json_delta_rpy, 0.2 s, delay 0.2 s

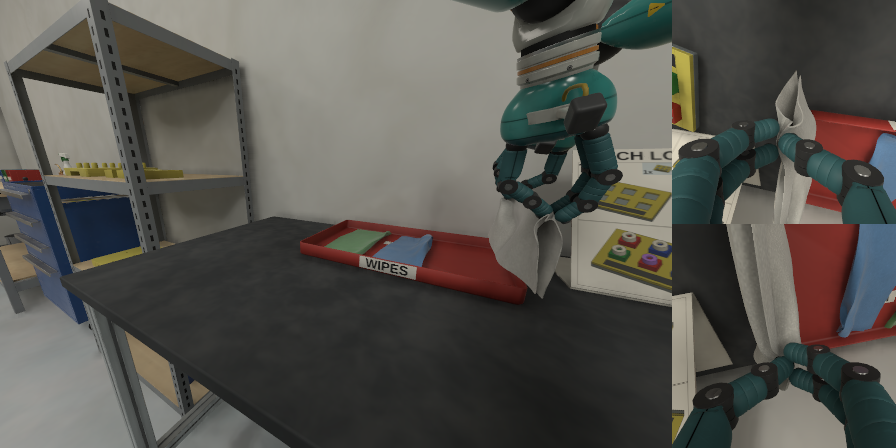R 674 -304 186, 43 -4 -90, 43 89 17, 0, tips 0 -1 143, 12 8 147, -12 11 145. L 500 -232 181, 14 -29 -95, 41 89 -21, 0, tips 0 4 142, 12 -12 146, -12 -12 146. Base. Head 5 15. Camera 199 10 234, 96 8 -26, 9 -100 0

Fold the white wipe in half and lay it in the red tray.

{"base": {"forward": 37.7, "left": -21.4, "turn_left": 0.8}}
